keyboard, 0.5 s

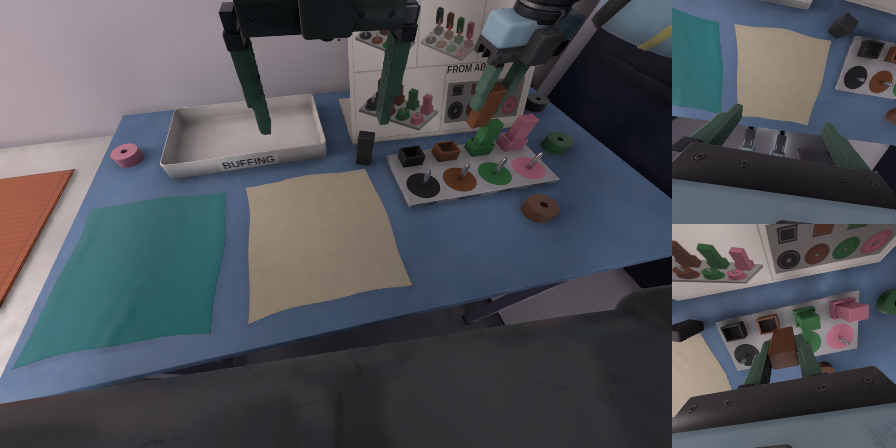R 266 230 407, 1 100 5, 98 -2 22, 32. L -11 140 223, 0 100 0, 99 0 14, 110. Base. Camera 365, 0 84 55, 100 0 0

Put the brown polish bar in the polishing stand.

R> a27 f37 w1 k2 j1 x31
